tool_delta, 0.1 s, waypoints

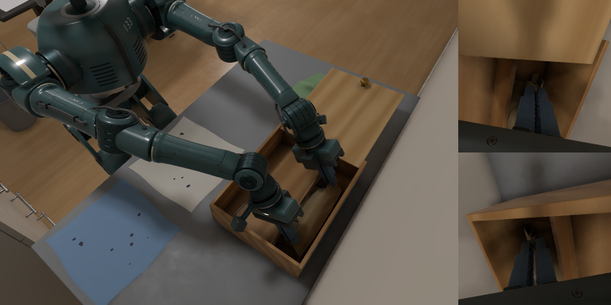R 102 687 257, 43 84 -35, -66 55 52, 6. L 219 685 406, 44 83 -34, 65 -55 -52, 3. Base. Camera 739, -5 80 59, 100 6 0

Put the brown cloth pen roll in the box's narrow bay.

R500500500500500500499 L500501500500500500497 B500500500
